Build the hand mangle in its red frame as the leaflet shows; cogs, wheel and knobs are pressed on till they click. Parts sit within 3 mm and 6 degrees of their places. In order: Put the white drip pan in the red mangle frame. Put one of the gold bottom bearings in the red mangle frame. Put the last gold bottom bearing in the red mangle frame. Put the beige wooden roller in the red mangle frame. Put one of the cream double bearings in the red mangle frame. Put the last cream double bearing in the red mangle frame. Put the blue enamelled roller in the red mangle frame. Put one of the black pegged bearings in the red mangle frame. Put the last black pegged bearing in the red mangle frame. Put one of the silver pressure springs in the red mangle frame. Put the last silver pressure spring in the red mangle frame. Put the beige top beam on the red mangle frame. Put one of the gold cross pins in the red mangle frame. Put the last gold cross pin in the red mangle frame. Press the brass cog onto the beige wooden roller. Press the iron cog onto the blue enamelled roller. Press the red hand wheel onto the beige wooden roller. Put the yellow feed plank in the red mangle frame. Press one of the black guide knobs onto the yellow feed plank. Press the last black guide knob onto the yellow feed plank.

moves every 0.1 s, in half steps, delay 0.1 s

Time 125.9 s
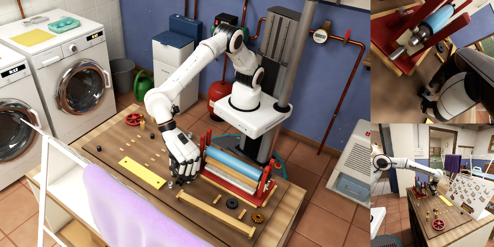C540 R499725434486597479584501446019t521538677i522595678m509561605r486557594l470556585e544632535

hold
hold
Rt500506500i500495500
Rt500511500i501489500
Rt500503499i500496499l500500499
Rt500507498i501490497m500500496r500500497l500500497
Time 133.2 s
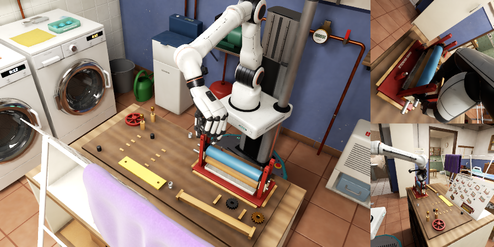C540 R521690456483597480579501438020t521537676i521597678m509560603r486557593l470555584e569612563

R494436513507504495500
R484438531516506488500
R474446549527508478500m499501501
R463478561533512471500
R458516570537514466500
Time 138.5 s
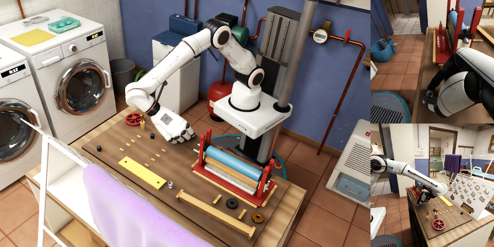C540 R508723495547580536561500420003t521548676i523582678m510562594r486558583l470558575e534632547

R507416480500504500500t501508498m500500496l500501497
R511400469500506500500i501492498m500501497r500502498l500501498
R513392458500508500500t501509498m500502498r500502498
R516394451500510500500i501491498
R518394439501512498500r499502499
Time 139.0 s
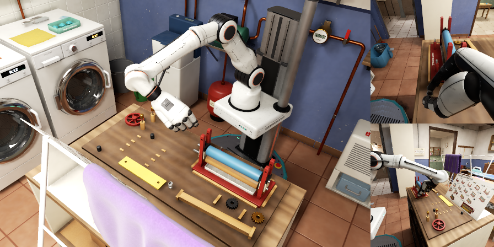C540 R510697486548581533556501417003t521549676i522583678m510564589r486560580l469559572e540627549

R522402432501512498500i502490497
R526416422498514499500
R528428416498518499500
R528452416498518499500
R524478423498516499500
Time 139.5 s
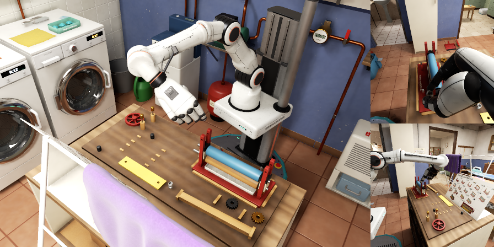C540 R517676464552581527544501410003t521548676i523582678m510564589r485561580l469559572e542628543

R517506443498512499500
R510522467497510500500
R506520487
hold
R499500502
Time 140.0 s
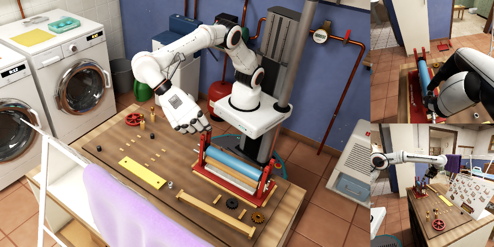C540 R520679455554581524539501408003t521548676i523582678m510564589r485561580l469559572e543629540

hold
hold
hold
hold
R503502503500500497500
R505508504
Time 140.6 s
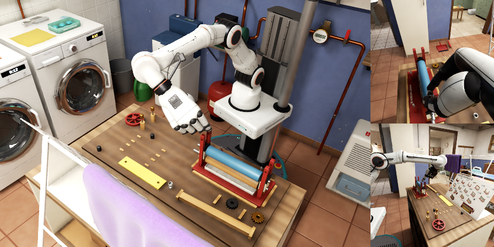C540 R519679455555580523538500408003t521548676i523582678m510564589r485561580l469559572e543629541

R503528503500500497500
R502546501
R500556503t502509497i501491497
R500552503
R503540503
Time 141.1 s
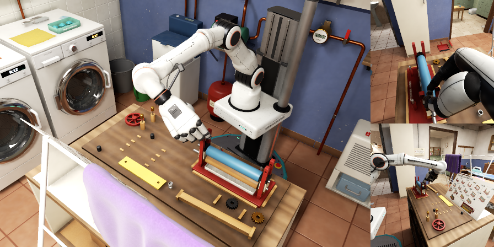C540 R520691455556579523538500408003t521548676i523582678m510564589r485561580l469559572e542630540

R503526503
R502520501
R502520501
R502512501
hold
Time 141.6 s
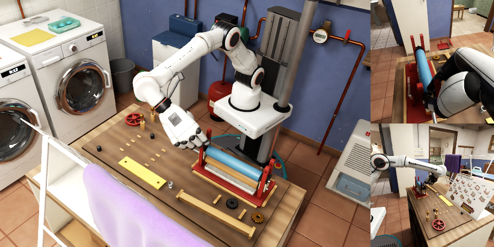C540 R520697455556580523538500408004t521548676i523581678m510564589r485561580l469559572e541631539

hold
Rt502507498i501494498
Rt500502499i500498499
Rt500499500i500501500
Rt500499500i500501500
Rt501498500i500502500
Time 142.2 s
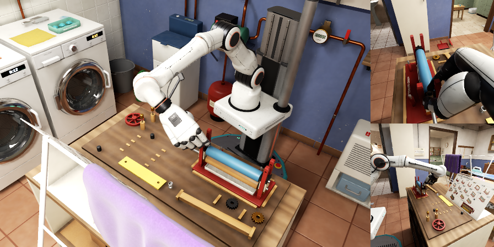C540 R520697455556580523538500408006t521546676i523583678m510564589r485561580l469559572e541631539

Ri500502500
Rt501494500i499507500m500499502r500499502l500499502
Rt500489500i499512500m499501505r500500505l500499504
Rt500492501i499510500m499499507r500499506l500498504
Rt500497501m499498511r501495506l501498507
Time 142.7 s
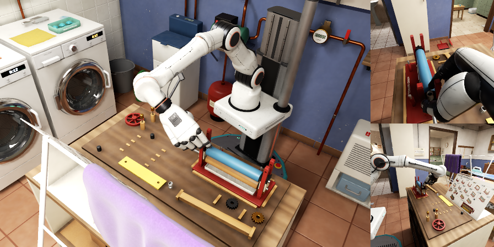C540 R520697455556580523538500408022t521536676i522594678m509564595r486560584l469558576e541631539

Rm500498508r500496506l501498506
Ri499500500m500498505r500499507l500501504
Rm500500503l501500502
Rm500500503l501500502
R500494503
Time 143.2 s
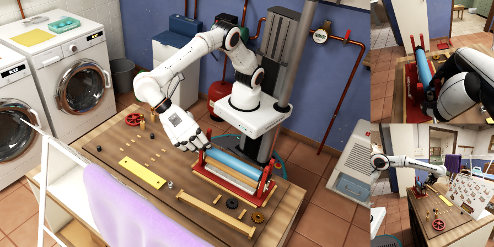C540 R520697455556580523538500408021t521536677i521597678m509561604r486557593l470556583e541631539

R500474503l500499501
R500454503
R499442502
R494444498500502500500
R485452493500506500500
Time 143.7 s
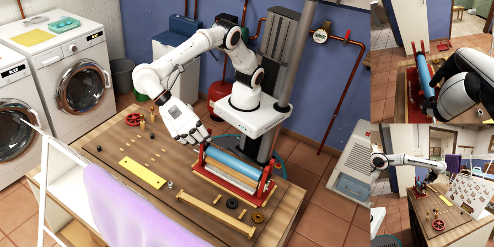C540 R519686454556580523538500407021t522536677i521597678m509561605r486557593l469555584e542630540

R476462488500510500500
R462480477500518500500
R444502467500524500500
R429534460500530500500
R423560454499534502500
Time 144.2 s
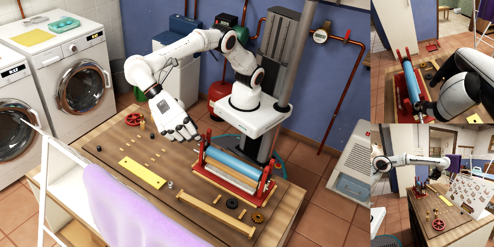C540 R507684446559580513521501402021t522536677i521597678m509561605r486557593l469555584e536636538

R426578454499534502500
R430586458499532502500
R435590462497530503500
R444586467497528503500
R458570475497522503500
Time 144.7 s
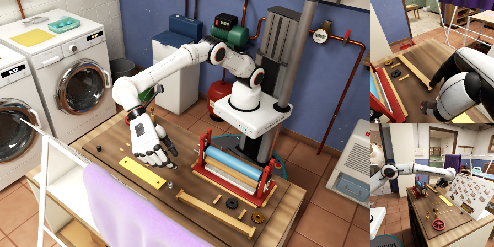C540 R489706434560580498494502400021t522536677i521597678m509561605r486557593l469555584e528646534

R470554482497516503500
R485528493
hold
hold
hold
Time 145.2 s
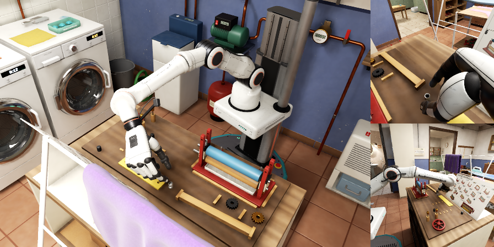C540 R485713431559580493487501401021t522536677i521597678m509561605r486557593l469555584e526648533

R507512495t500502500i500497500
R512524489t500505499i500496499m500501500l501500500
R516530485t500502500i500498500
R515526486499502502500
R509524492
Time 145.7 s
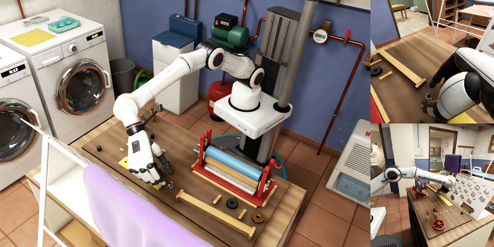C540 R487720428559581493487501401018t522539677i522595678m509562605r486557594l470555584e527649532

R503522500
R500522503
R500520503
R500512503
hold
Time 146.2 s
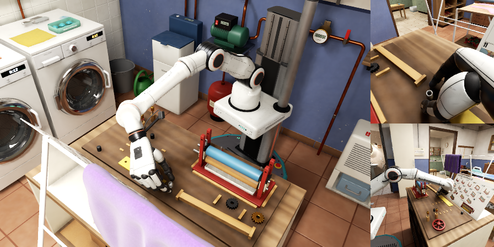C540 R488725427558581492486500401018t522539677i522595678m509562605r486557594l470555584e527650531

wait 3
Rt500506500i500494500
Rt500511500i501489500
Rt500505499i500496499
Rt500501500i500498500
Rt499500500i500499500
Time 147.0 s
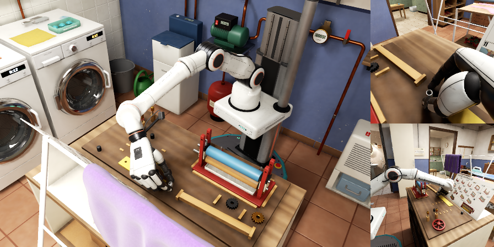C540 R487725427558581492486500401006t522547676i522587678m509562605r486557594l470555584e527650531

Rt500505499i500495499m500500499r500500499
Rt500502500i500498500m500500501r500500501
Rt500502500i500499500m500500501r500500501
Rt501504499i501495499m500500498r500500498l500500499
Rt501509497i501492497m500499495r500500496l501500496
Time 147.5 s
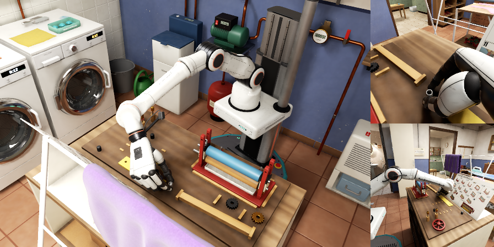C540 R487725427558581492486500401004t521548677i522585678m509562606r486557594l470555584e527650531

Ri501492497r500500496l501501496
Rt500509498i501492498m500500495r500500496l501501496
Rm500500495r500500496l501501496
Rt501508498m500500496r500500496
Rm500500496r500501496l500501497
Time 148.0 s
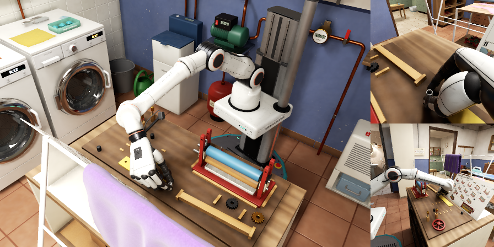C540 R487725427558581492486500401001t521550676i522583678m509562597r486557587l470557578e527650531

R503482503m500500496r500501496l500501497
R504454501m500500496r499501496l500501497
R520424499500496500500m500500496r499501497l500501497
R544406495500492500500
R570402492500486500500m500501497r500502498l500501499
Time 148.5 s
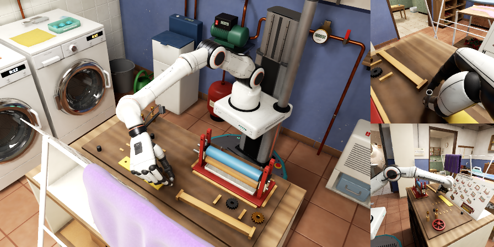C540 R490714427559581493488500401001t521550676i522583678m510562591r486558581l469559573e530645532

R590404488500482500500
R598416487500480500500
R608420485500480500500m500501499r499502499
R611428485501478498500
R617434485501478498500
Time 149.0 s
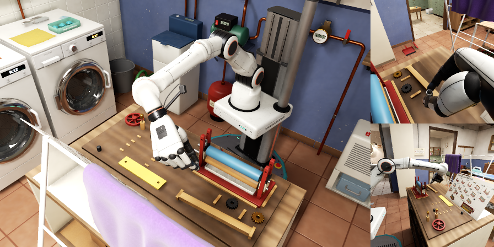C540 R516691423558581502504500400002t521550676i522583678m510564589r486561580l469559572e543635532

R618442486501478498500
R622442487500476497500
R621450486501476498500
R622456484501476498500
R615470486500478497500
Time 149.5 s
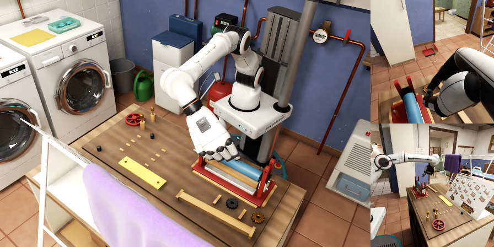C540 R548676419556581515524501403002t521550676i522583678m510564589r485561579l469559572e554631529

R605486488500480497500
R577508493500486497500
R546528495500492497500
R521528500
R507514501
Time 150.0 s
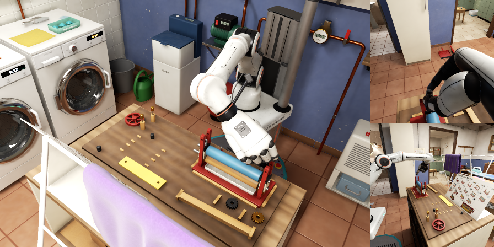C540 R569678417554581523538501407002t521550676i522583678m510564589r485561579l469559572e560632526

hold
hold
hold
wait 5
R499498504
hold
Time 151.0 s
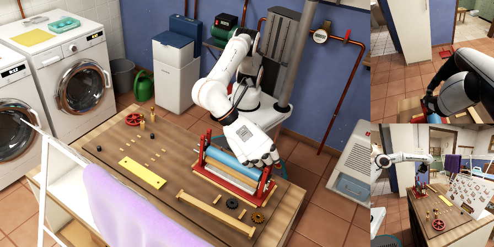C540 R569679417555580523537501407002t521550676i522583678m510564589r485561579l469559572e560631526

hold
hold
R500500503502498501500
R500506503503498503500
R500528503
R502546504
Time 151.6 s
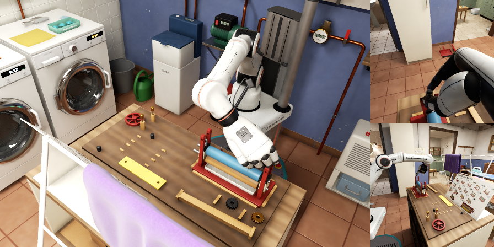C540 R569681417554581524538502408002t521550676i522583678m510564589r485561579l469559572e560632525

R500558503
R500554503
R500542503
R500526503
R500520503
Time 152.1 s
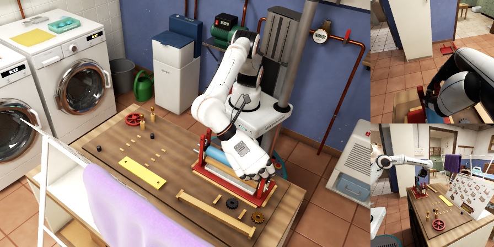C540 R569694417554580525538502408002t521550676i522583678m510564589r485561579l469559572e559633524

R500518503
R500512503
hold
hold
Rt501506498i501494498
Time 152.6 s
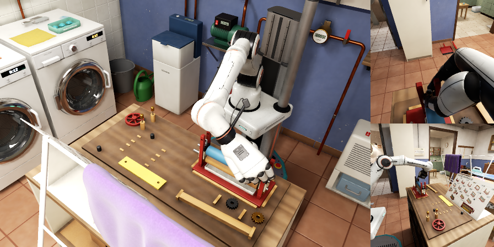C540 R569697417554581524538502408003t521550676i522583678m510564589r485561579l469559572e559633524

Rt500502499i500498499
Rt500499500i500501500
Rt500499500i500501500
Rt500498500i500502500
Rt500498500i499502500
Rt500495500i499506500m500499502r500499502l500499502
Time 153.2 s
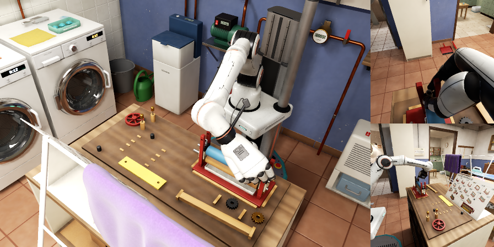C540 R569697417554581524538502408007t521547676i522586678m510564589r485561579l469559572e559633524

Rt500490500i499510500m500500503l500500504
Rm499498510r500497508l501497507
Rm499499506r500498505l501498504
Rm499499509r500499503l501498507
Rm500500508r500500503
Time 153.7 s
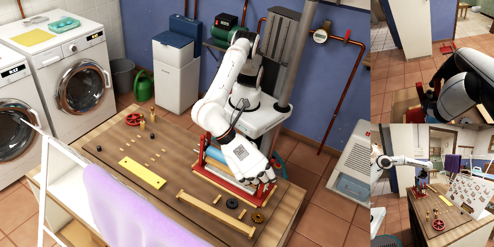C540 R569697417554581524538502408020t521537676i521596678m509562598r486558587l469556580e559633524

Rm500500507l501499504
Rr500500503l501500502
Rr500500503l501500501
R500496503m500500501r500500503
R500492503r500500503
R500472503r500499502
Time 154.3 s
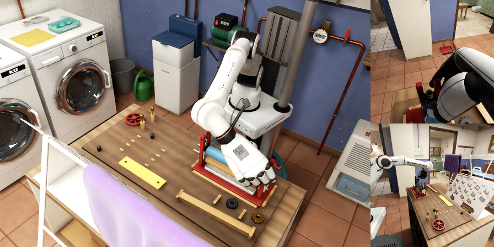C540 R569697417554581524538502408021t521537676i521596678m509561605r486558593l470556584e559633524

R499450504
R497438503499502502500
R494438500497504503500
R484440497498510506500
R471446494495518512500
